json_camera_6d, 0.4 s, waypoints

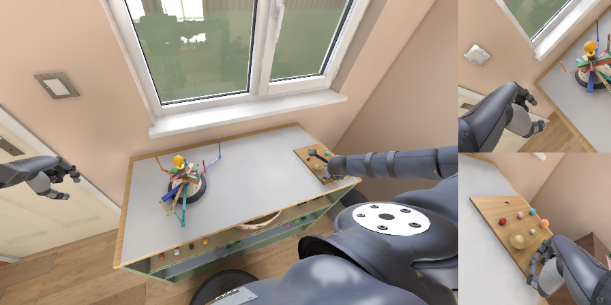R 456 122 723, 2 68 73, 77 -48 43, 2, tips 18 33 106, 19 57 107, 6 44 73, -10 40 64, -21 39 58. L -423 91 405, 0 68 73, 11 73 -68, 20, tips 15 -22 125, 15 -72 126, 6 -43 74, -10 -40 66, -21 -39 60. Base. Head -26 46. Camera 624, 0 -70 -72
{"right": {"position": [0.456, 0.122, 0.723], "rotation": [-0.641, -0.550, 0.534, 0.767, -0.478, 0.428], "gripper": 0.002, "thumb": [0.018, 0.033, 0.106], "index": [0.019, 0.057, 0.107], "middle": [0.006, 0.044, 0.073], "ring": [-0.010, 0.040, 0.064], "little": [-0.021, 0.039, 0.058]}, "left": {"position": [-0.423, 0.091, 0.405], "rotation": [0.994, -0.079, 0.073, 0.108, 0.729, -0.676], "gripper": 0.020, "thumb": [0.015, -0.022, 0.125], "index": [0.015, -0.072, 0.126], "middle": [0.006, -0.043, 0.074], "ring": [-0.010, -0.040, 0.066], "little": [-0.021, -0.039, 0.060]}, "base": [0.000, 0.000, 0.000], "head": [-0.449, 0.801]}

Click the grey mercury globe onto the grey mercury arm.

{"right": {"position": [0.453, 0.107, 0.709], "rotation": [-0.648, -0.546, 0.531, 0.761, -0.482, 0.434], "gripper": 0.000, "thumb": [0.019, 0.040, 0.103], "index": [0.020, 0.049, 0.104], "middle": [0.006, 0.044, 0.069], "ring": [-0.010, 0.040, 0.060], "little": [-0.021, 0.039, 0.054]}, "left": {"position": [-0.423, 0.091, 0.405], "rotation": [0.994, -0.079, 0.073, 0.108, 0.729, -0.676], "gripper": 0.020, "thumb": [0.015, -0.022, 0.125], "index": [0.015, -0.072, 0.126], "middle": [0.006, -0.043, 0.074], "ring": [-0.010, -0.040, 0.065], "little": [-0.021, -0.039, 0.060]}, "base": [0.000, 0.000, 0.000], "head": [-0.452, 0.801]}
